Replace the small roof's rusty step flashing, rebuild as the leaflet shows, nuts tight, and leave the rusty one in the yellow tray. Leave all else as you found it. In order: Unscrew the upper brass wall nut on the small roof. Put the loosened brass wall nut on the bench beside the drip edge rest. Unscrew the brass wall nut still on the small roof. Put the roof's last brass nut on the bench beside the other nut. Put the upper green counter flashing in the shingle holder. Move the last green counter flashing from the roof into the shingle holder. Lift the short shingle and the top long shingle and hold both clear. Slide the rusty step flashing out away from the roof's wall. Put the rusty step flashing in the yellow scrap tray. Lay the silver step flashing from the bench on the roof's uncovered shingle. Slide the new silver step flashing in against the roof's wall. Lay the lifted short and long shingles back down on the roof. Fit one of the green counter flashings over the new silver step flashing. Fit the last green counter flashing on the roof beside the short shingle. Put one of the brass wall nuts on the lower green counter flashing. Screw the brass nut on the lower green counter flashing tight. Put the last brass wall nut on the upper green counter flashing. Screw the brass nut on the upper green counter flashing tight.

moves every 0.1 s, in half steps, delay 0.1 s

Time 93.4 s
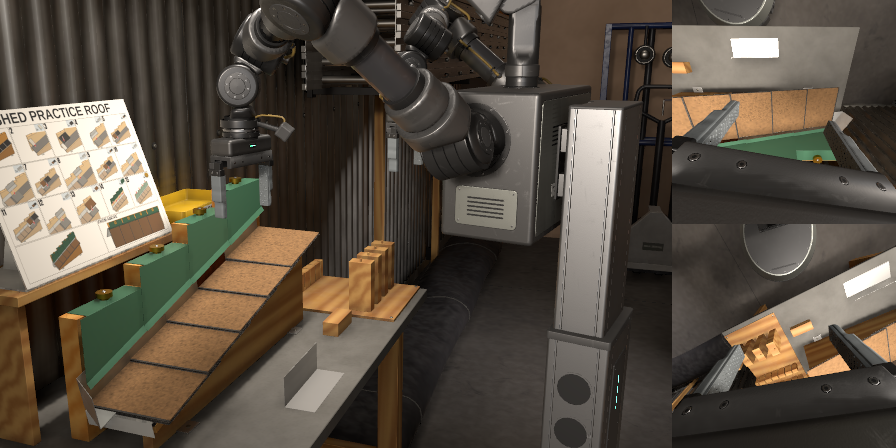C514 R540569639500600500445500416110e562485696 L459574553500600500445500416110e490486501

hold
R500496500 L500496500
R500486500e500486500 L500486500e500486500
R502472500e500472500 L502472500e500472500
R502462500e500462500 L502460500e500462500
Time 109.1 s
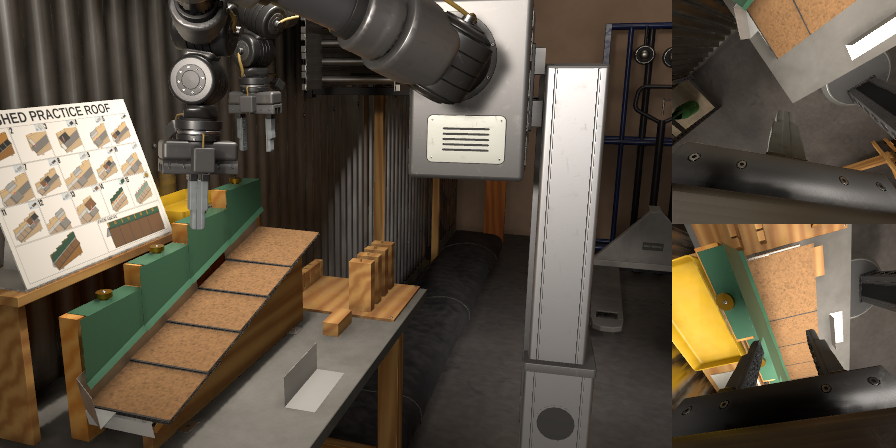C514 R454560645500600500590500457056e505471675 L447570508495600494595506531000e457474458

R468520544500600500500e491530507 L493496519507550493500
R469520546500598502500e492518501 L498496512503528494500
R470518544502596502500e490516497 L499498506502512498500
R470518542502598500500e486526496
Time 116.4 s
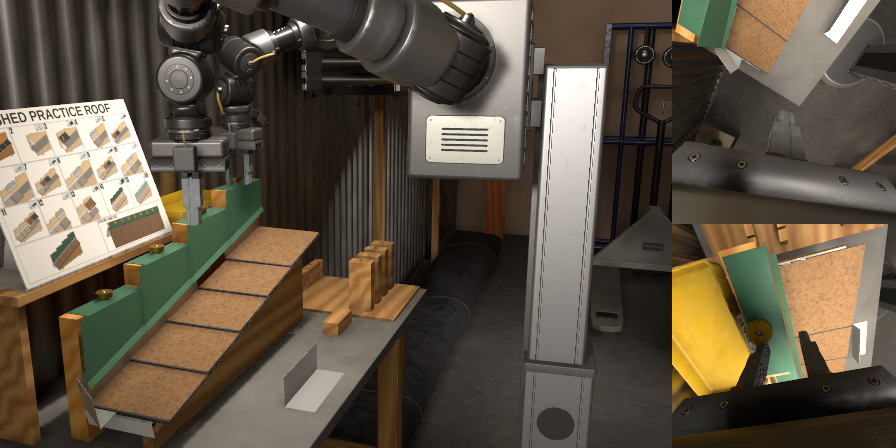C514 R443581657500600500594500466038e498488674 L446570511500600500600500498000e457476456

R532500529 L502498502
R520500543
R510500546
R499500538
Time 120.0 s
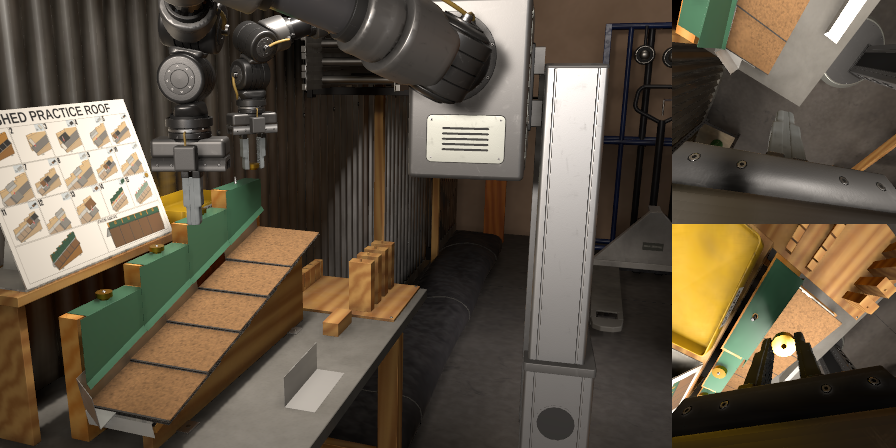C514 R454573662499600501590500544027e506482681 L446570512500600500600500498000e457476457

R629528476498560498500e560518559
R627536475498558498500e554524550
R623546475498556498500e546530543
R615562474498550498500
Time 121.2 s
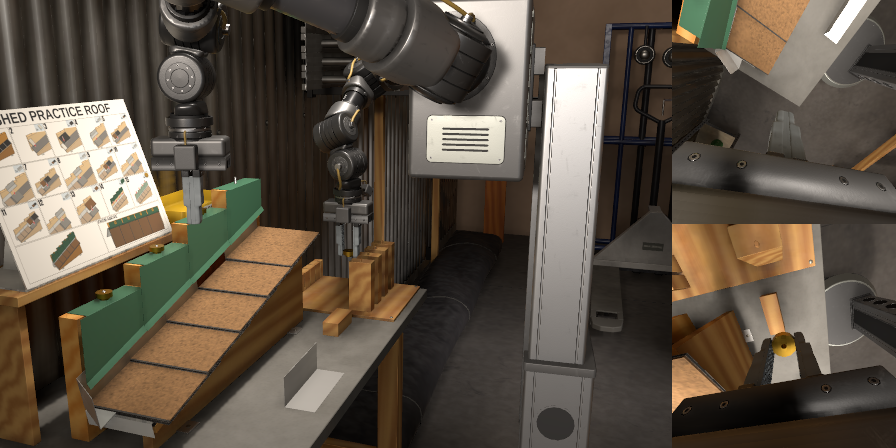C514 R508627650501600500594499465027e521520699 L446570512500600500600500498000e457476457

R483626506500500502500e509592479
R477614509e513586478
R477596509
R483564506
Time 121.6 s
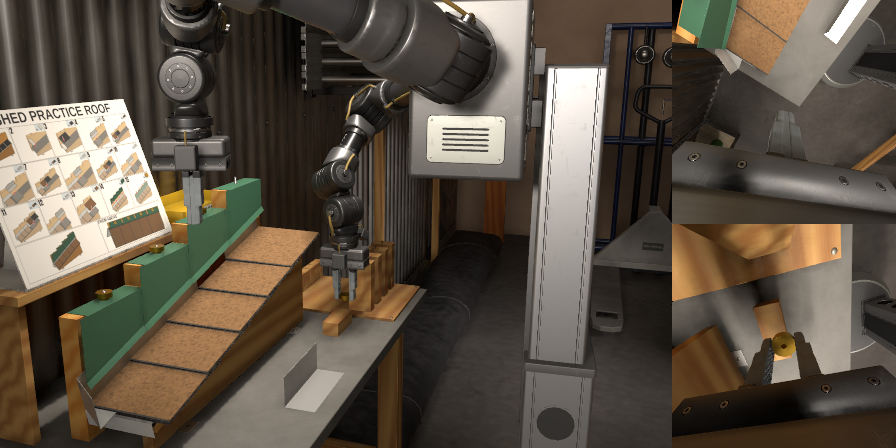C514 R504654651501600500594499465027e523540694 L446570512500600500600500498000e457476457

R490540503
R496518501
hold
hold
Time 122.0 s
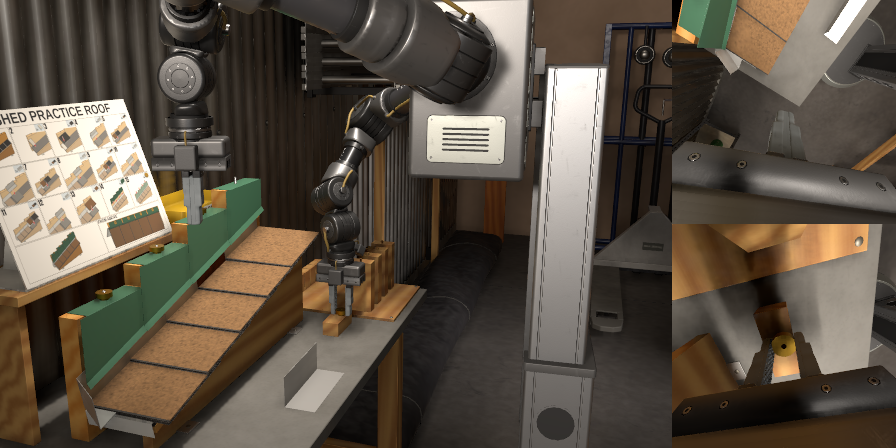C514 R503661652500600500594500465027e523547691 L446570512500600500600500498000e457476457

R498500500500500500519
hold
hold
hold
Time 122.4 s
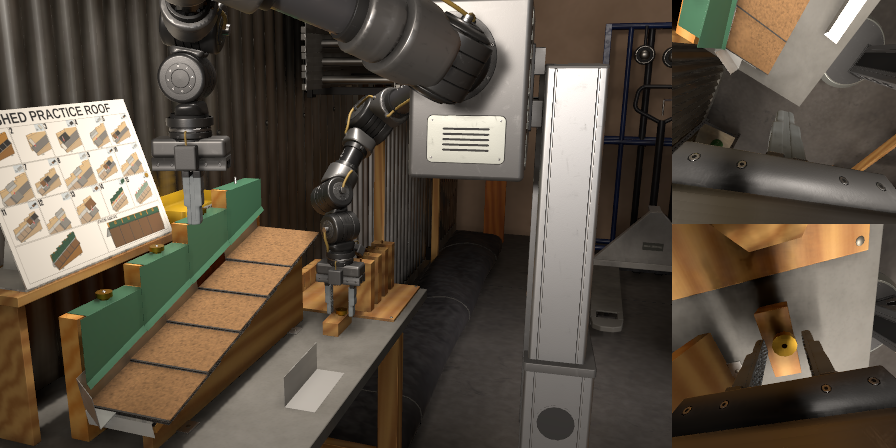C514 R503661652500600500594500465046e523547691 L446570512500600500600500498000e457476457

R502492500
R502480500
R502460498
R506438497
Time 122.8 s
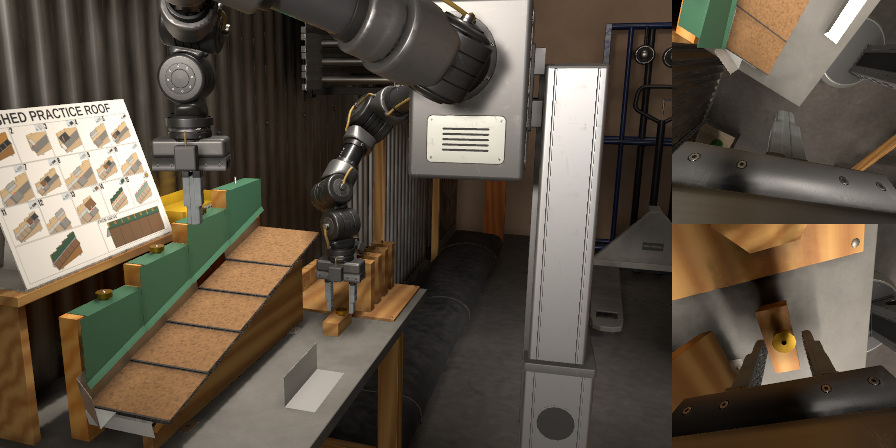C514 R503658652500600500594500465046e523546691 L446570512500600500600500498000e457476457

R515414494e502444527
R519394493e502432529
R519380493e500424526
R515376492500502500500e497422518
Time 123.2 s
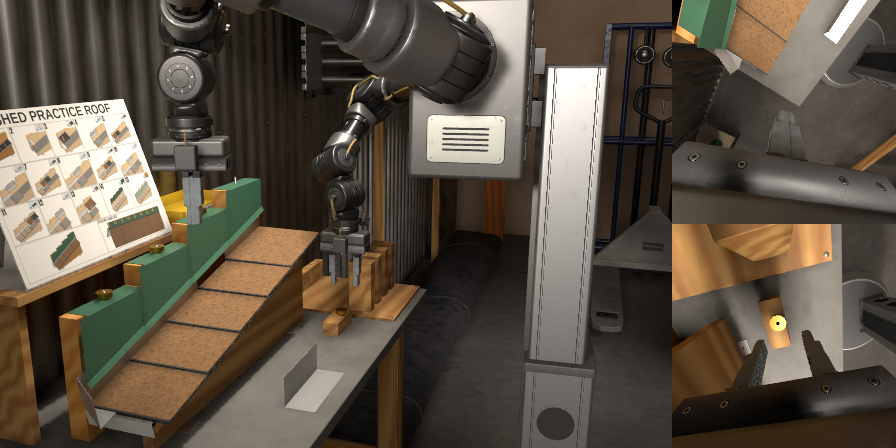C514 R506638650500600500594500465046e524535697 L446570512500600500600500498000e457476457

R503378490500504498500e490418513
R489376492500504498500e485412504
R475380492500506498500e482410496
R463384491500512498500e481410491 Le500500500
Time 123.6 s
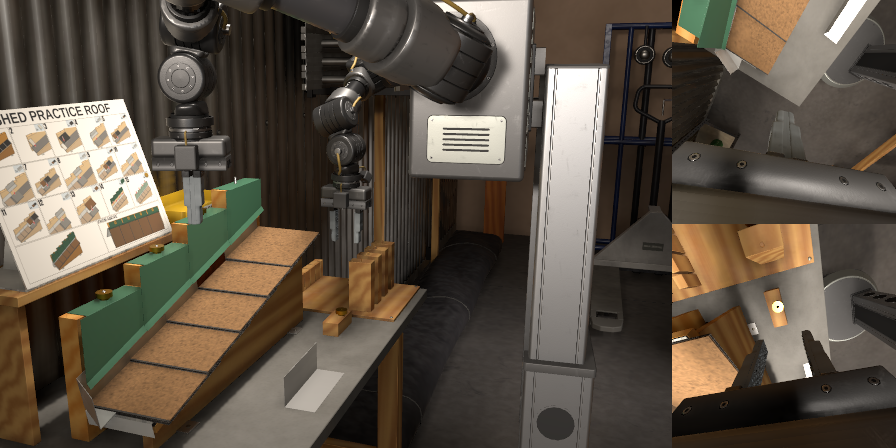C514 R505611649499600500593501463046e523516700 L446570512500600500600500498000e457476457

R443394486500522498500e473416478
R424408479500534498500e464424469
R407428473500546498500e450426451
R394446467500556500500e445438444
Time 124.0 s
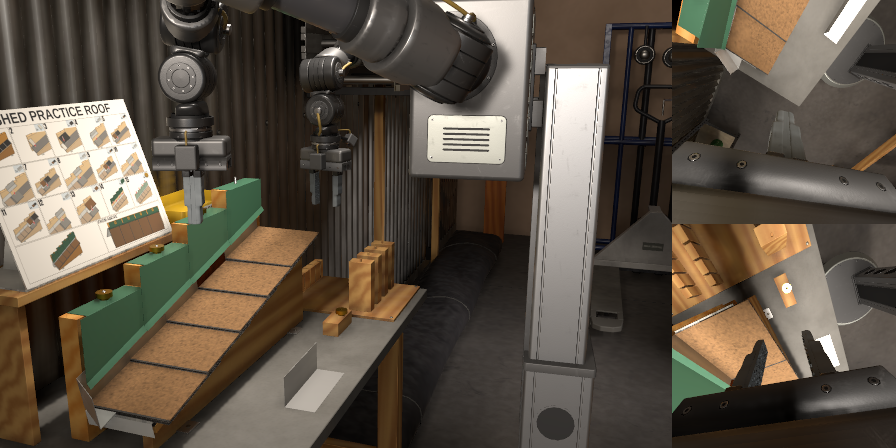C514 R492590645500600500583500445046e517498696 L446570512500600500600500498000e457476457

R386462466500562500500e440466435
R386476464500566500500e440488435
R384484463500568500500e439500431
R386490464500568502500e440492421
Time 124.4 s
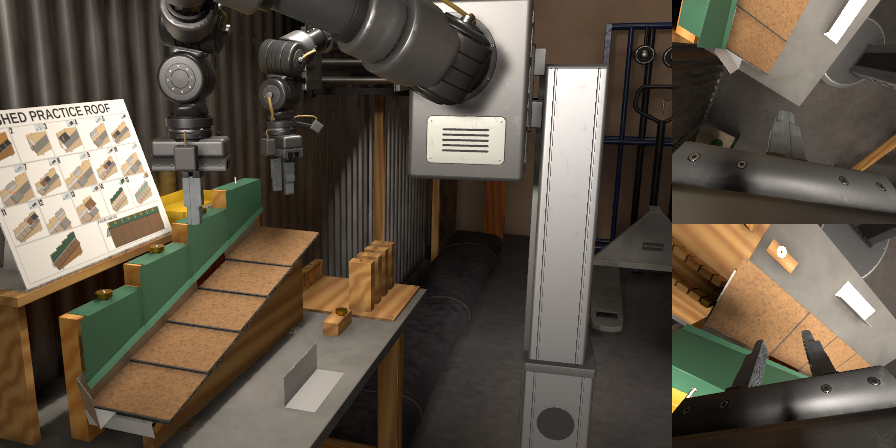C514 R467582638501600500548500412046e504490683 L446570512500600500600500498000e457476457

R386492464500570502500e442492413
R386492464502568502500e444506409
R388496464502568502500e445520401
R390500466500566502500
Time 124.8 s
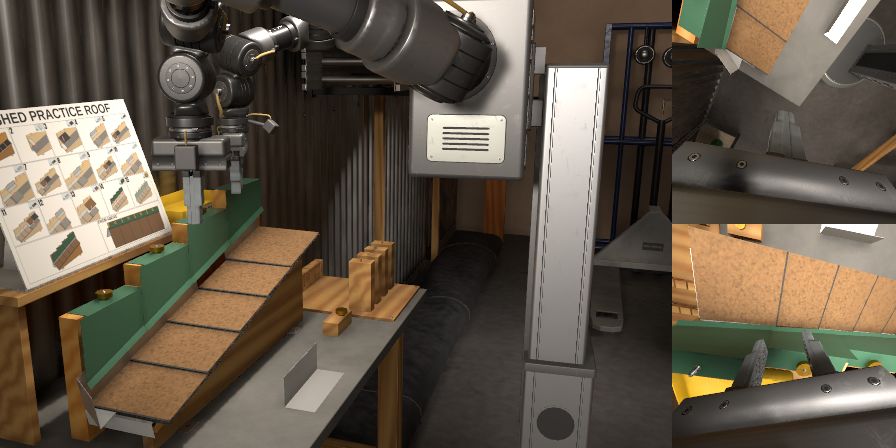C514 R445580631501600500505500400046e491489664 L446570512500600500600500498000e457476457

R409518475500554502500
R443548486502530500500
R474560498502512500500
R492548503
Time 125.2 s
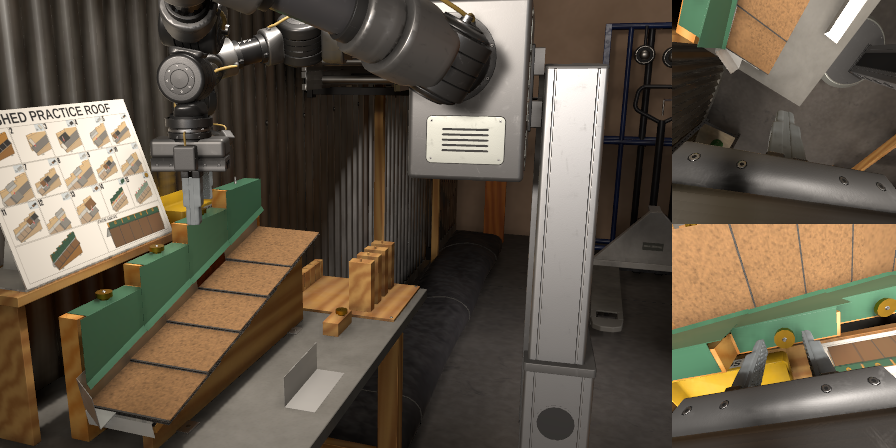C514 R425586625501600500466500406046e482498643 L445570511500600500600500498000e457476457

R501530504
hold
hold
R500500500
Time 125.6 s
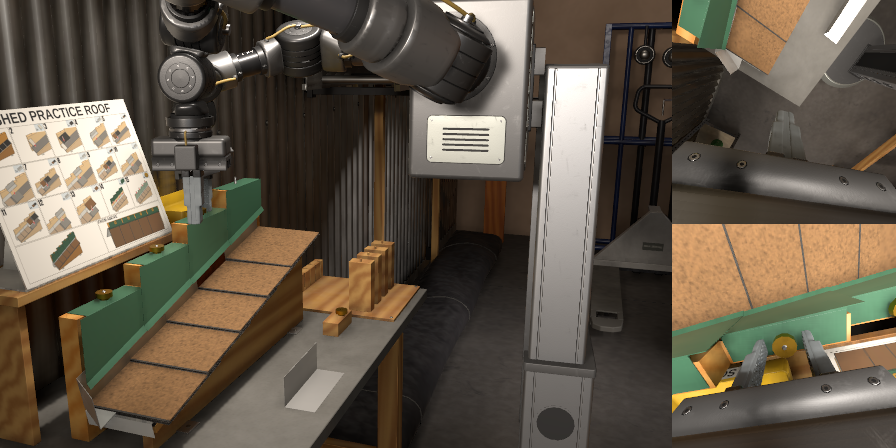C514 R425591625500600500465500406046e481503641 L446570512500600500600500498000e457476457

hold
R500502500500484500460
R498502502500452502460
R498500500500426502460
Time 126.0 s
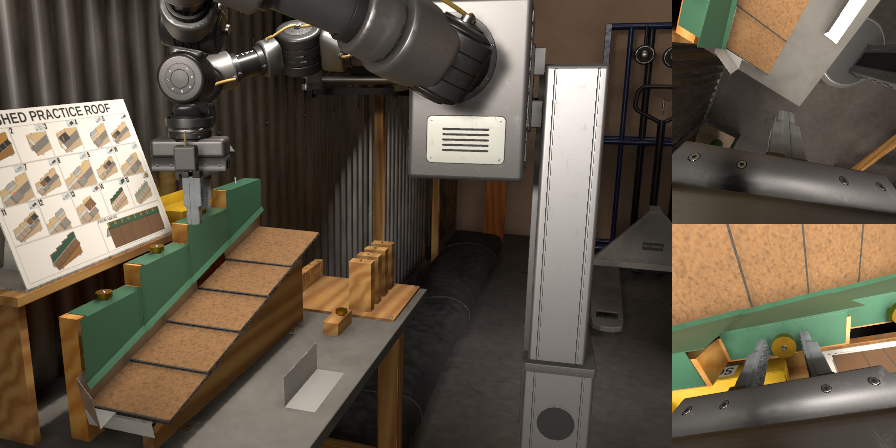C514 R425592625500600500474500403033e481503642 L446570512500600500600500498000e457476457

R498500500500416500500e501476496
R500500500500416500500
R500500500500418500500e501490496
R500500500500418500500e500502500
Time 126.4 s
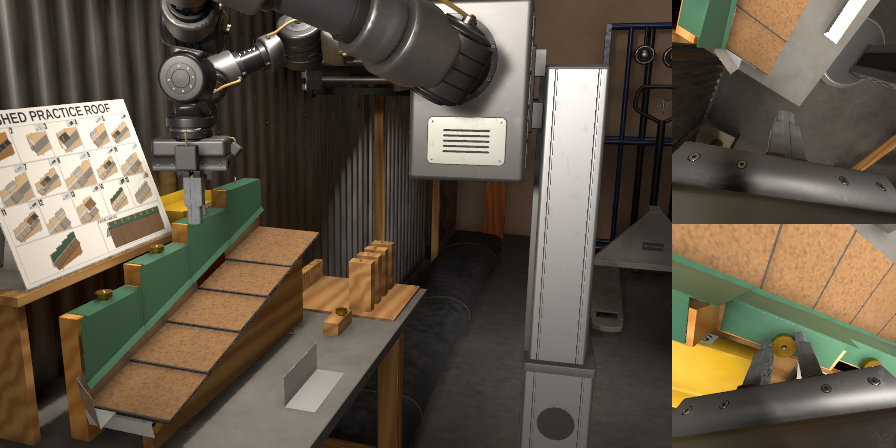C514 R425592626500600500535500406028e481499641 L446570512500600500600500498000e457476457

R500500498500418500500
R500500498500418500500e499500494
R500500498500418500500e499504496
R500500498500432500500
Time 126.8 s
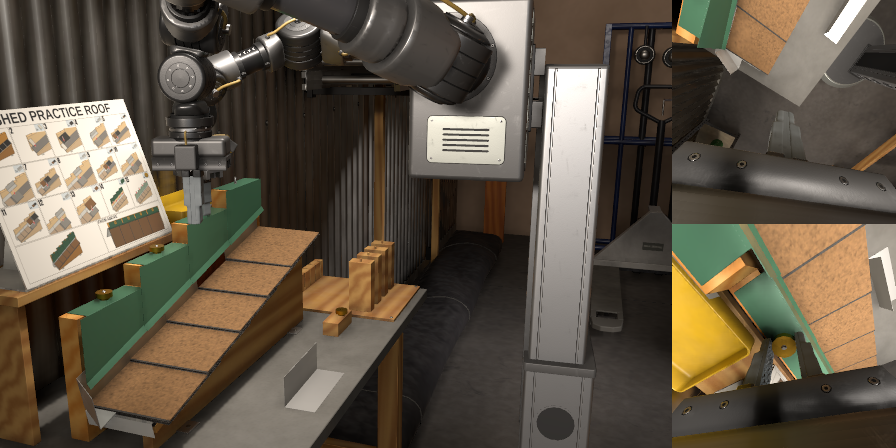C514 R425592626500600500583500444028e481499641 L446570512500600500600500498000e457476457

R500500498500464500500
hold
hold
R500500498500500500510
hold
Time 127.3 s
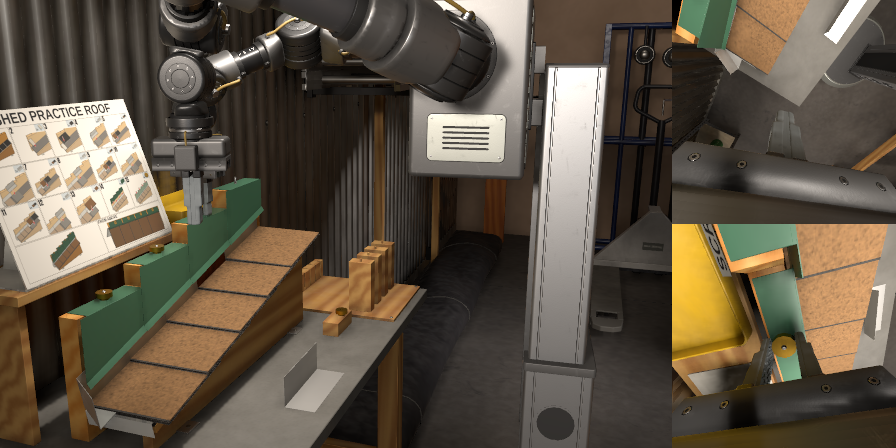C514 R425592626500600500594500465028e481498640 L446570512500600500600500498000e457476457

hold
hold
hold
R506498499
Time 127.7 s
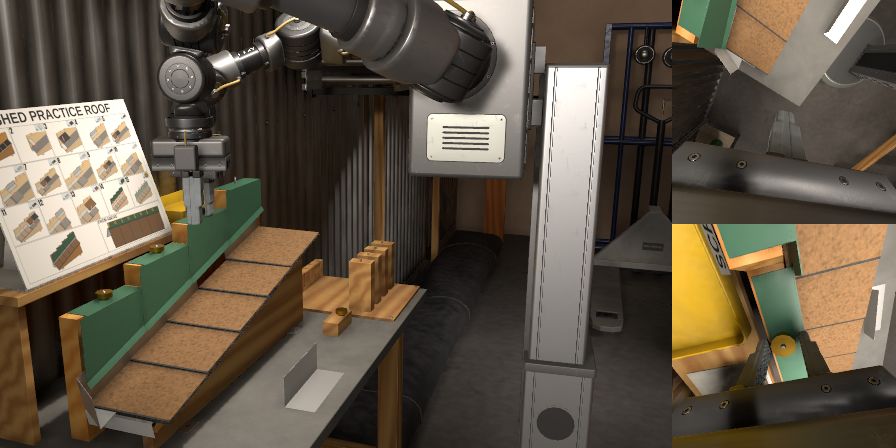C514 R425592625500600500594500466038e481498640 L446570512500600500600500498000e457476457

R511498495
R506498485
R500500472
R509500463
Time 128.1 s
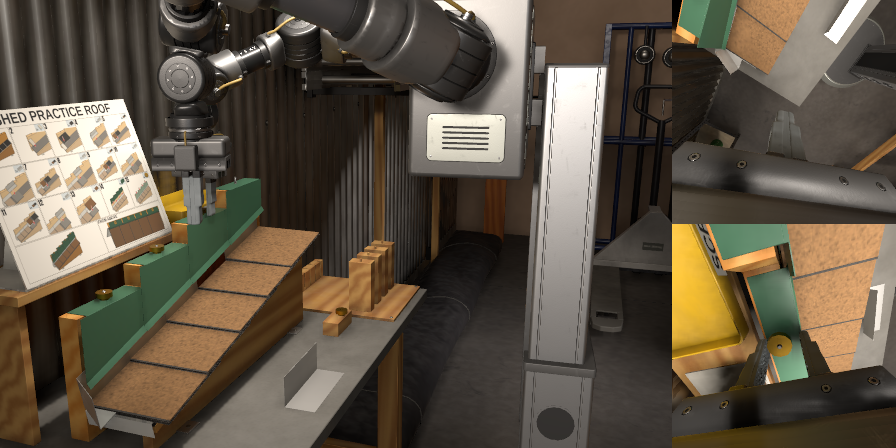C514 R425592624500600500594500465039e481498641 L446570512500600500600500498000e457476457

R525500465
R539498479
R545498498
R536498517
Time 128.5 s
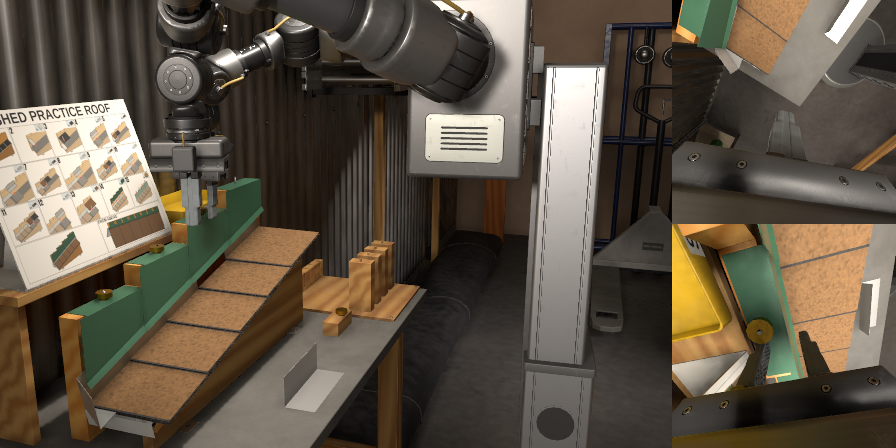C514 R429592618500600500594500466038e482497641 L445570511500600500600500498000e457476457

R524500534
R512500542
R506502541
R490502539
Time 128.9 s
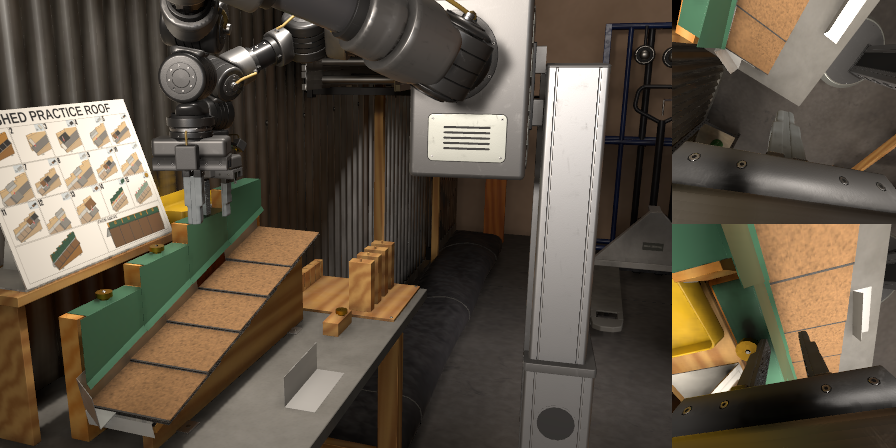C514 R435591622500600499594500466038e484495650 L446570512500600500600500498000e457476457

R475502535
R461502521
R455502502 L496502499
R462502481
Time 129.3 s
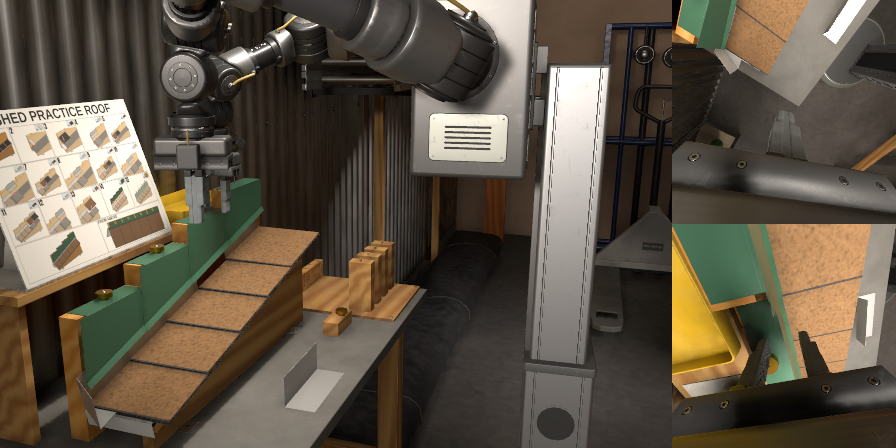C514 R432591629500600500594499465038e484496650 L446569512499600500600501498000e457476457

R473500464
R484500453
R494500457
R509498463
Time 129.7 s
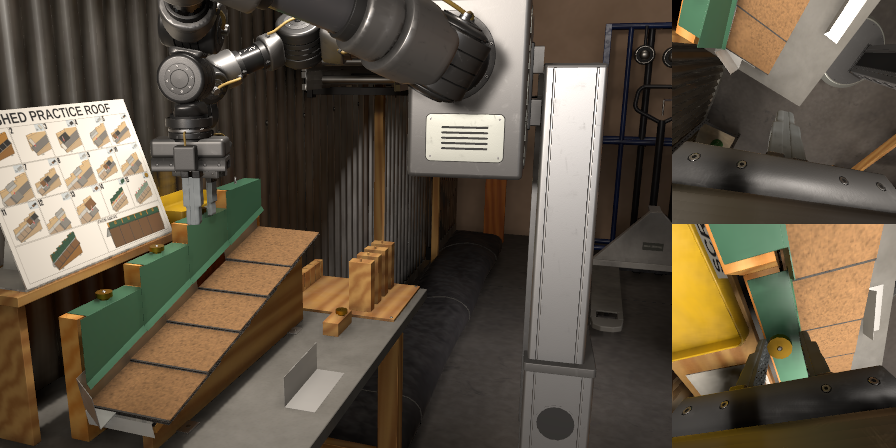C514 R425591624500600500594500465039e481498641 L445570512500600500600500498000e457476457

R524498471
R536498487 L502498502
R540498500
R534500517
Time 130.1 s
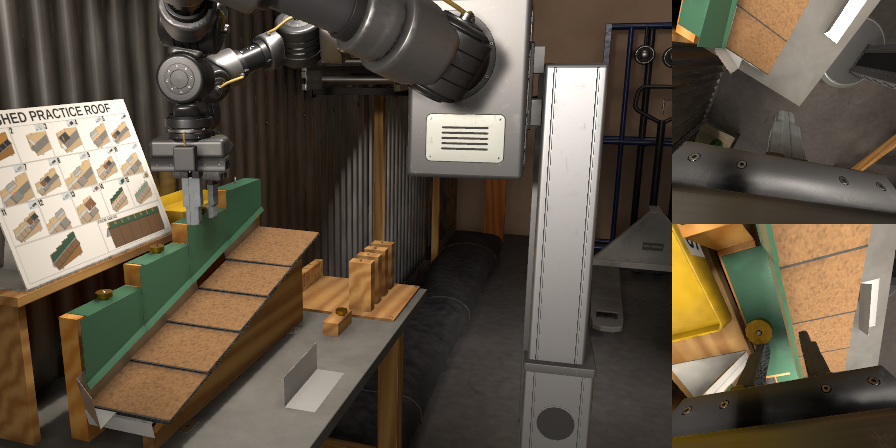C514 R429591618500600500594500466039e481497642 L445570511500600500600500498000e457476457

R524500534
R516500545
R505500547
R492502539 L499500504
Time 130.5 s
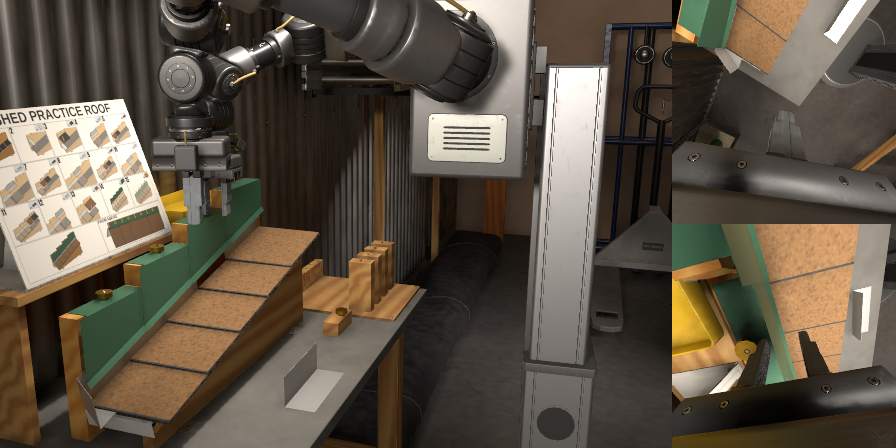C514 R435591622500600500594500466038e484496650 L446570511500600500600500498000e457476457

R473502533
R461502517
R458502500 L496502497
R464500481
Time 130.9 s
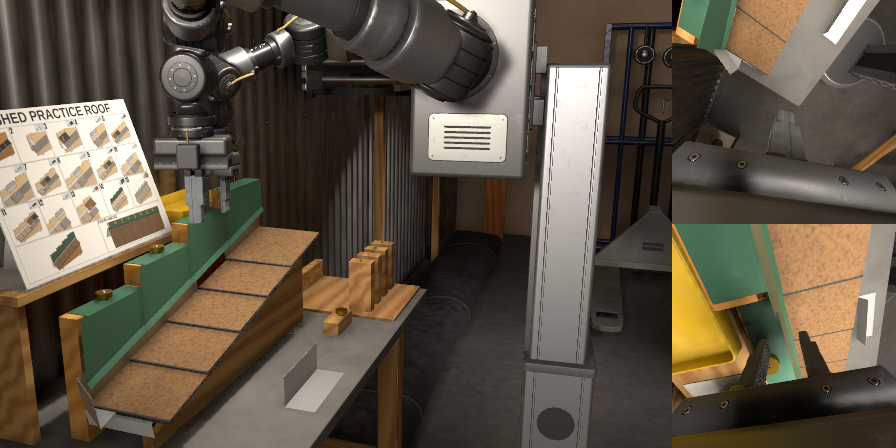C514 R432591629500600500594500465038e484497650 L446569512499600500600501498000e457476457

R475500464
R486500456 L501500496
R494500457
R510498461
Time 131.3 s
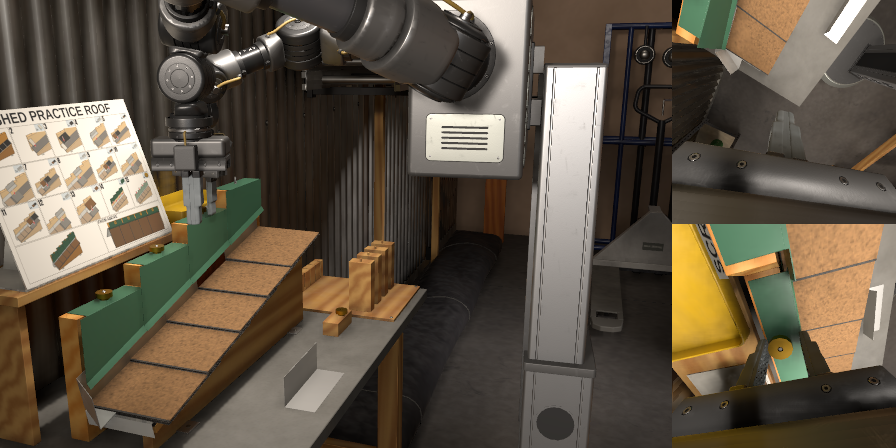C514 R426591625500600500594500465039e481499642 L446570512500600500600500498000e457476457

R525498469e503488506
R538500485e507486523
R540498500e509486534 L504498503
R534498517
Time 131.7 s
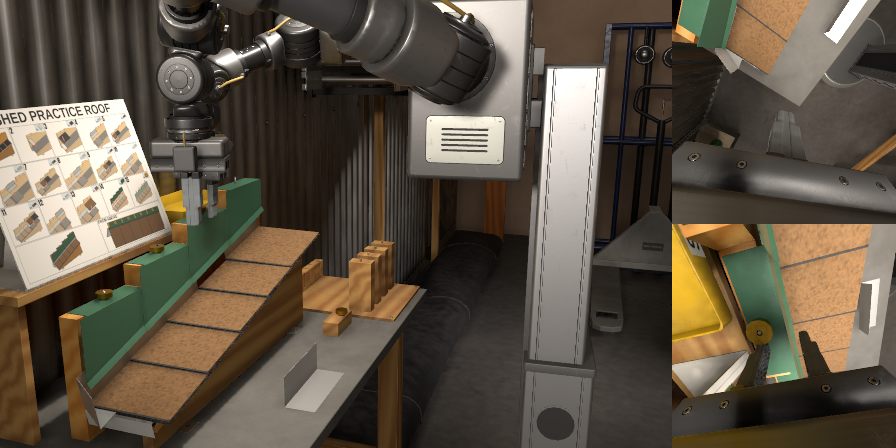C514 R429591618500600500594500466039e482498642 L445570511500600500600500498000e457476456

R524500534
R514500542
R506500545
R492500539
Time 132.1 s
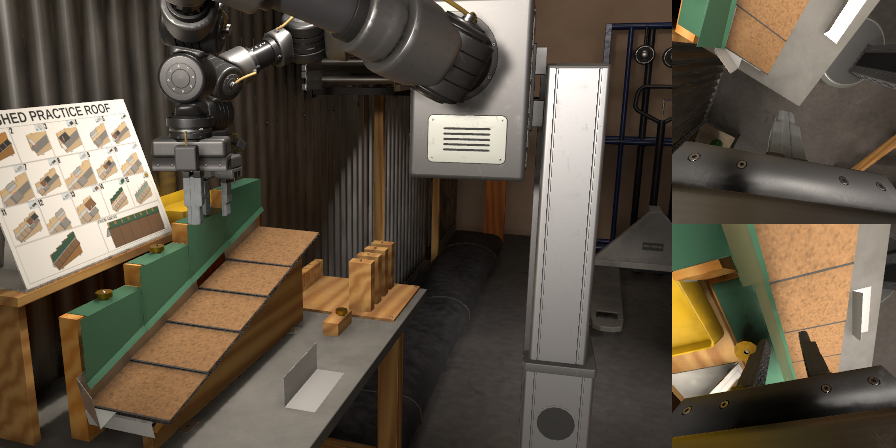C514 R435591622500600500594500466038e484496650 L446570511500600500600500498000e457476457

R473500533
R461500517
R458500500 L496502497
R467500479
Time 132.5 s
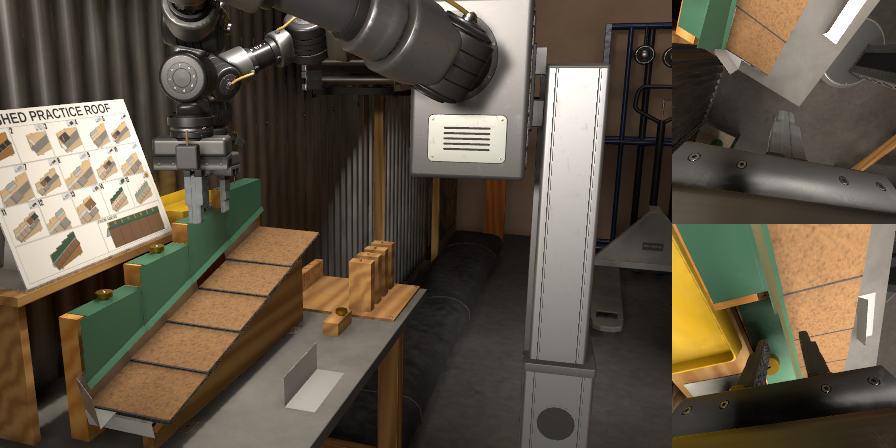C514 R432591629500600500594500465038e484497650 L446569512500600500600500498000e457476457

R477500464
R486500474
R489498494
hold
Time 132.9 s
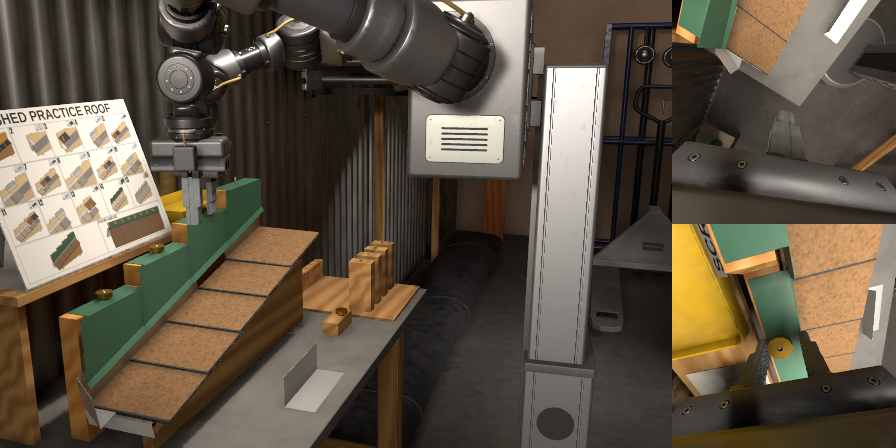C514 R425591625500600500594500465038e481499642 L445570511500600500600500498000e457476457

R497500506
L499500504
hold
hold
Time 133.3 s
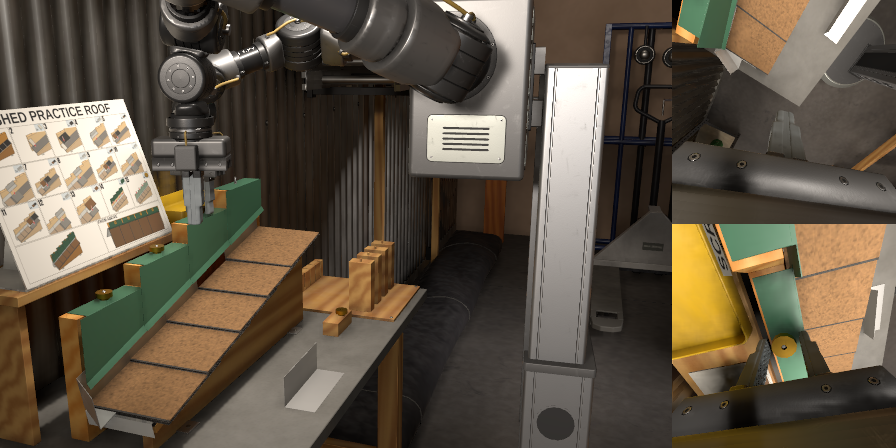C514 R425591626500600500594500465038e481499641 L446570512500600500600500498000e457476457

hold
hold
R502500500
hold
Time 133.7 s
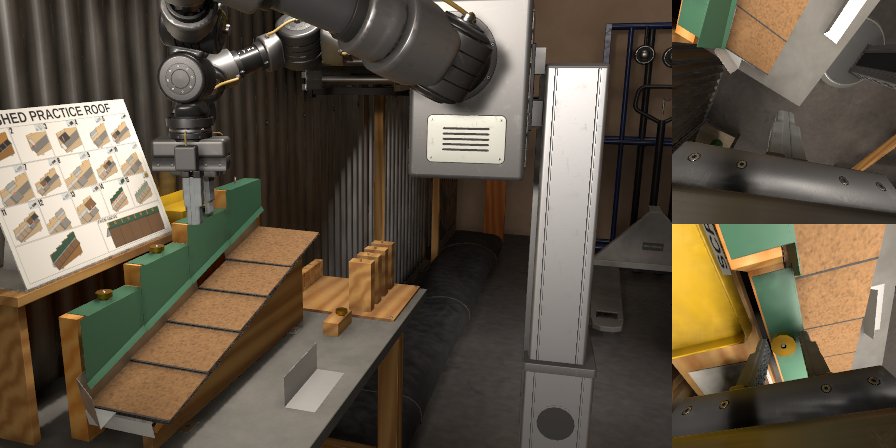C514 R425591625500600500594500465038e481499641 L446570511500600500600500498000e457476457

hold
hold
R500498498500456500461
R500500500500414500500e500492498
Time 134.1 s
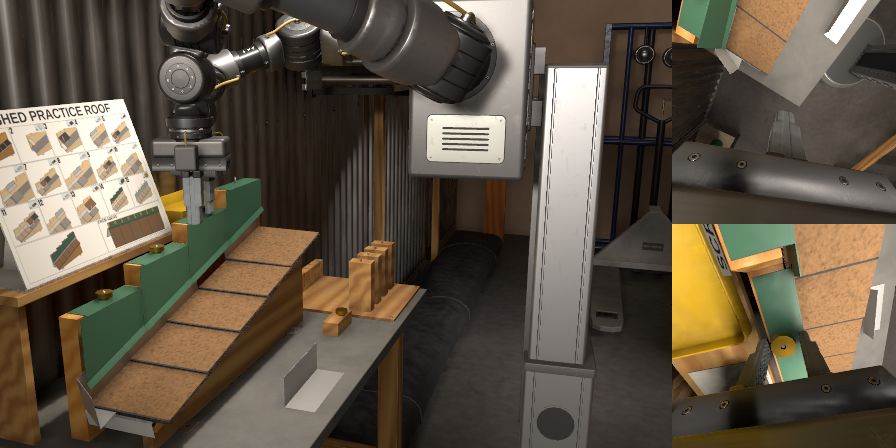C514 R425591625500600500594500465038e481499641 L446570512500600500600500498000e457476457

R500500500500398500500e500498500
R502500500500398500500e500502500
R500498500500410500500
R500494500500428500500e500494498
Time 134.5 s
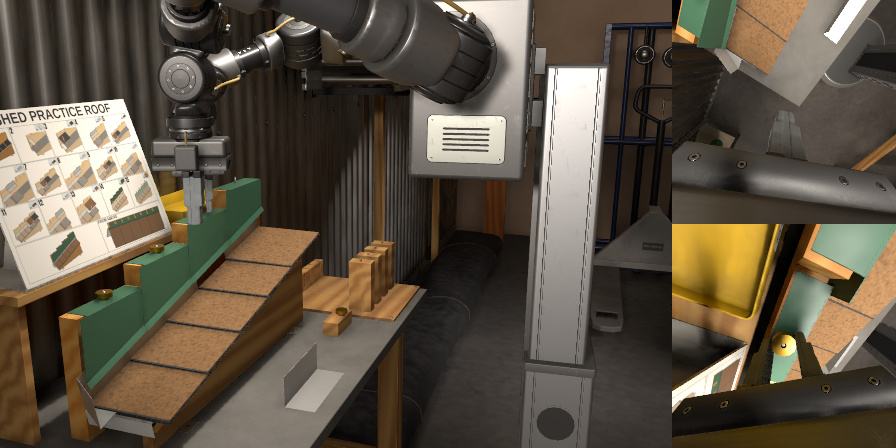C514 R425591625500600500594500534029e481498641 L446570512500600500600500498000e457476457

R500494500500458500500
hold
hold
hold
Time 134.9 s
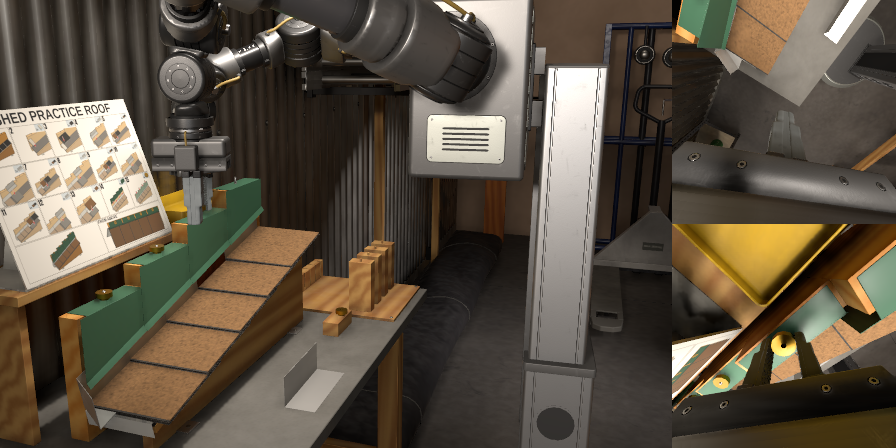C514 R425590625500600500577500564029e481497640 L446570512500600500600500498000e457476457

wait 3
R500500502
hold
hold
R500484500
R504468503500502500500
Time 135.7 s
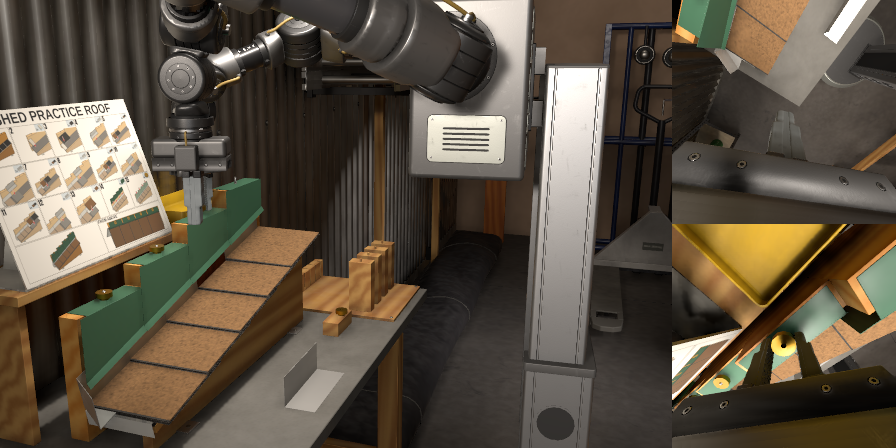C514 R425590625500600500577500564029e481497640 L446570512500600500600500498000e457476457

R525456508500510500500
R553456513500520500500
R587470524500532500500
R615490532500542498500
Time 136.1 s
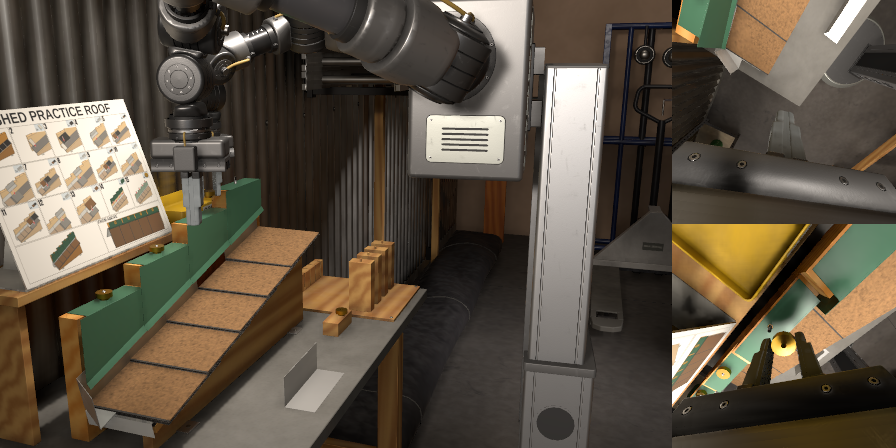C514 R432581627500600500584500555029e485490648 L445570511500600500600500498000e457476457

R624500536498548498500
R628504534498550498500e560500603
R629506532500550498500e562500592
R625508530500548498500e560506579
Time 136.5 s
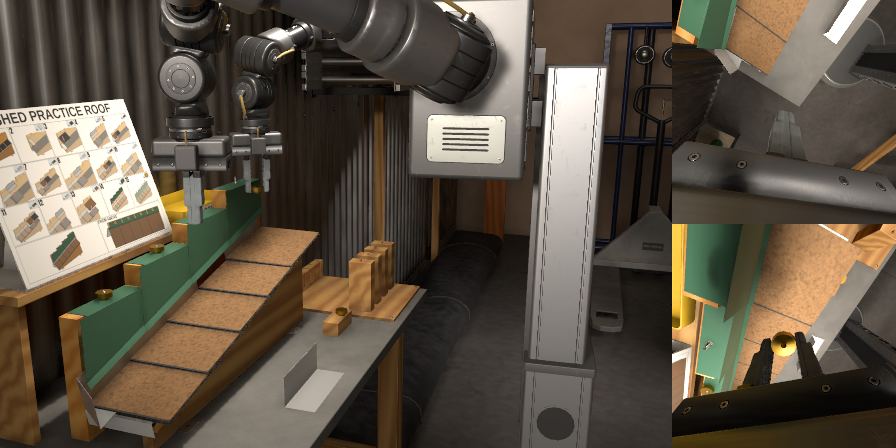C514 R459581635500600500598500522029e497488673 L446570512500600500600500498000e457476457

R627516528500548498500e558514573
R623528527500546498500e555524566
R616550524498544498500e545540551
R605574517498538498500e531558537
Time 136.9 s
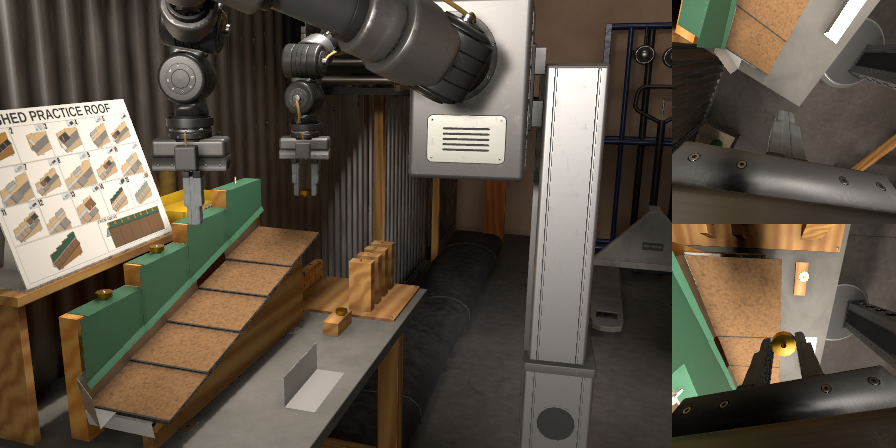C514 R486586640499600500599501487029e510491689 L446570512500600500600500498000e457476457

R580596505500528498500e511574522
R555610496500518498500
R536620491500510500500
R523626491500506500500
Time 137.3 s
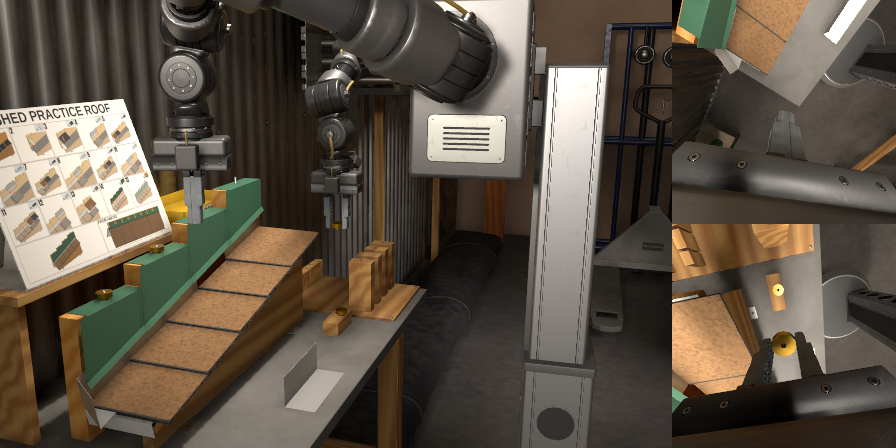C514 R502607641501600500595499468029e513507694 L446570512500600500600500498000e457476457

R513628496500504500500e504600488
R502626500500504502500e508590487
R493628505e510586483
R485622506
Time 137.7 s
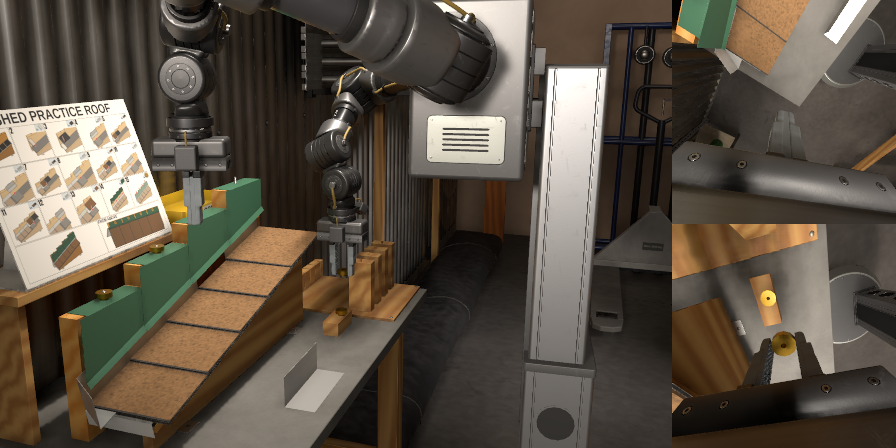C514 R504636640501600500594499465029e514529691 L446570512500600500600500498000e457476457

R479608507
R477590507
R481562505
R490536503
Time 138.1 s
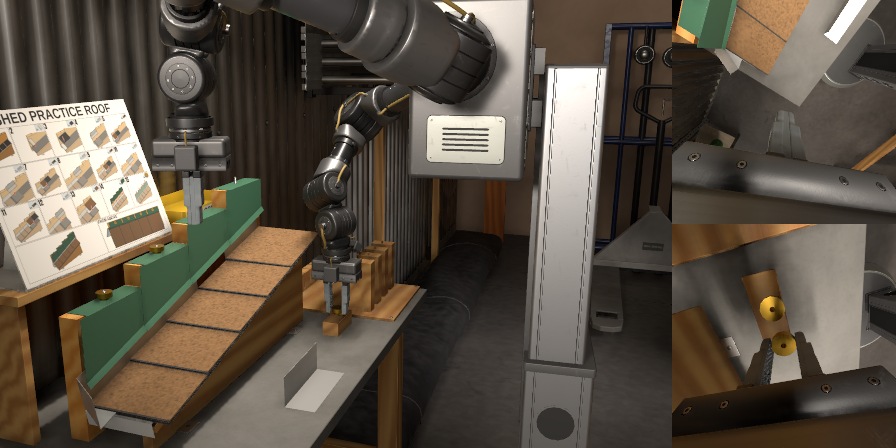C514 R500658642501600500594499465029e515545686 L446570512500600500600500498000e457476457

R496516501
hold
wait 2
R500500500500500500510
R500500500500500500509
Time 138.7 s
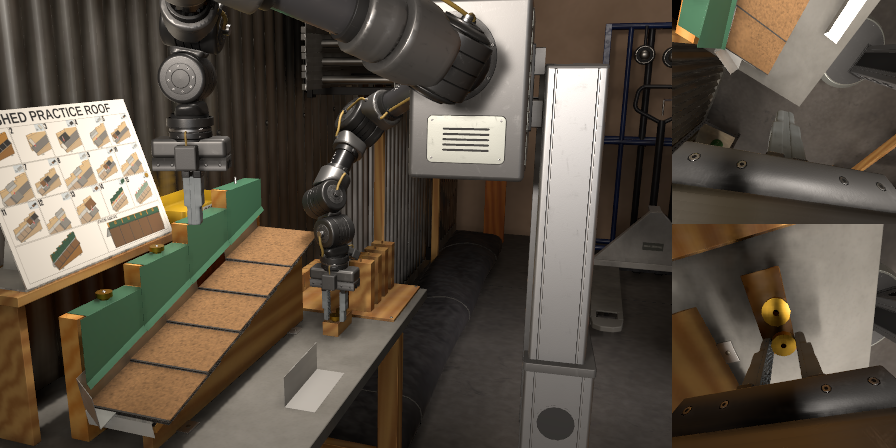C514 R499661642500600500594500465029e516548684 L446570512500600500600500498000e457476457

hold
hold
R500498498
R500488498
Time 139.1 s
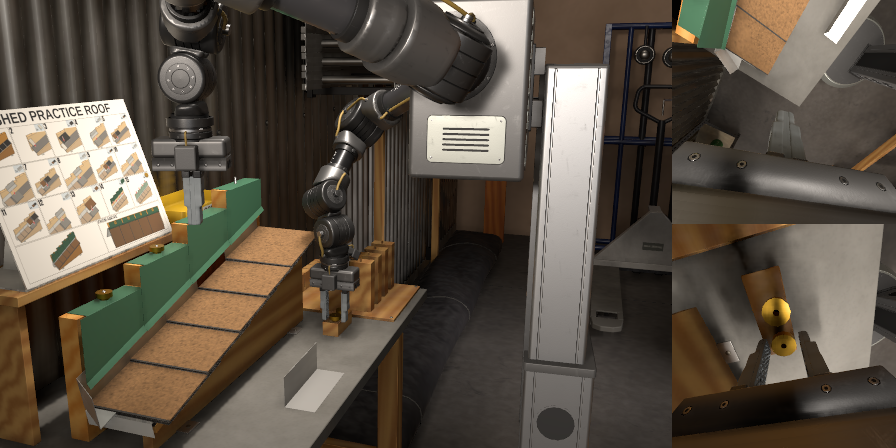C514 R499661642500600500594500465038e516548684 L446570512500600500600500498000e457476457

R500472500
R504448499e494464515
R512426498e493448521
R517402494
